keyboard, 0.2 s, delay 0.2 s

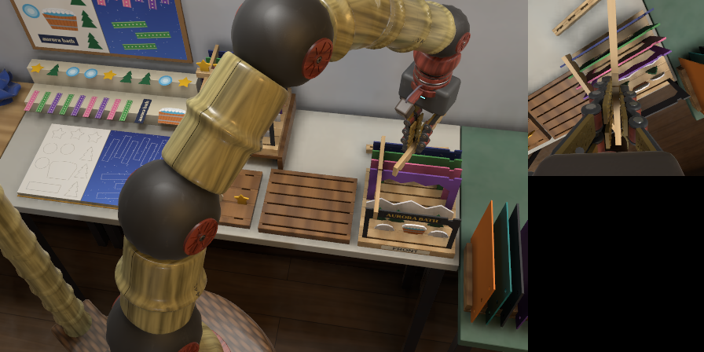R 239 948 765, -1 100 1, 78 1 -62, 7. Base. Camera 1172, -5 81 59, 100 6 0

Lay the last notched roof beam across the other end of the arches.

> d22 f7 s16 q8 x7
